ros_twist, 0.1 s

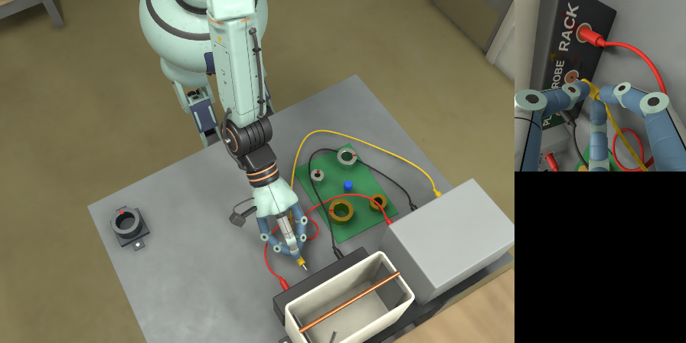R 598 -150 59, 73 -4 -68, -66 18 -73, 10, tips 0 -21 147, 9 3 144, -9 3 144. Base. Camera 901 -347 1028, -44 20 -87, 49 87 -5

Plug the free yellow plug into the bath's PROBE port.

twist: {linear: {x: 0.017, y: 0.023, z: -0.017}, angular: {x: 0.00, y: 0.00, z: 0.00}}
gripper: {position: 0.000}
thumb: {thumb_x: 0.000, thumb_y: 0.000, thumb_z: 0.000}
index: {index_x: 0.000, index_y: 0.000, index_z: 0.000}
middle: {middle_x: 0.000, middle_y: 0.000, middle_z: 0.000}
cmd_vel: {linear: {x: 0.000, y: 0.000}, angular: {z: 0.00}}
